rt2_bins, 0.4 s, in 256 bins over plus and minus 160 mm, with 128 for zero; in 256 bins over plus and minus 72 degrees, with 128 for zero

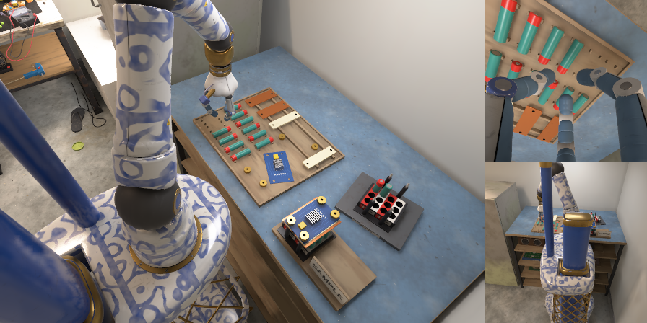R 395 259 955, 0 -1 -100, 7 100 -1, 29, tips 0 -23 147, 19 11 146, -20 11 147. Base. Camera 16 -317 1597, 38 48 -79, 79 -61 2

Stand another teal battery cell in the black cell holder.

0 124 136 89 128 128 127 201 128 128 128 128 128 128 128 128 128 128 128 128
